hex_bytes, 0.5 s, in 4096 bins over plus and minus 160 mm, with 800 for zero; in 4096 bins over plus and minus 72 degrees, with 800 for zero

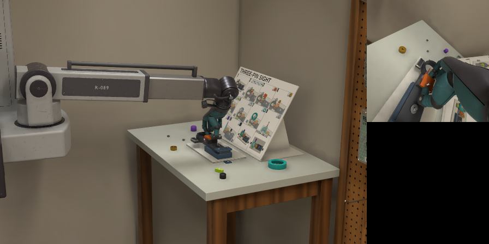R 101 683 2153, 1 99 -11, -40 10 91, 11, tips 18 25 104, 17 70 106, 7 32 70, -8 28 64, -17 31 56. Base. Camera 733, 0 28 96, 100 0 0

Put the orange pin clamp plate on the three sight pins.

800800800800800800C477F67618367EB8B481880080D86880380A85A7F17FF82B800800800
